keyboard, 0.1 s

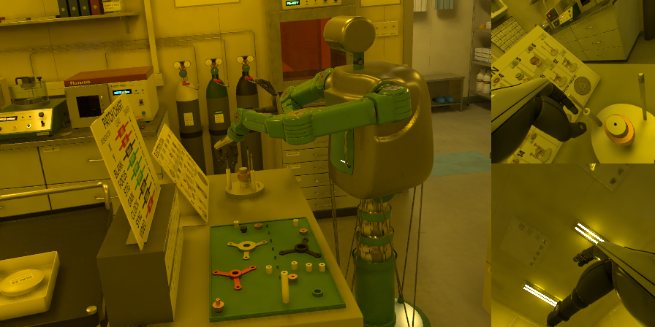R 7 354 1898, -91 -36 -22, 35 -93 9, 96, tips 15 -12 123, 21 106 124, 4 106 125. L -111 577 1751, 5 99 12, 91 1 -42, 11, tips 16 -28 124, 16 -64 125, 7 -44 64. Base. Camera 702, -2 31 95, 100 8 0

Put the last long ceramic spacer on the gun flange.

L> d4 r1 s23 q1 z3 middle 0 0 2
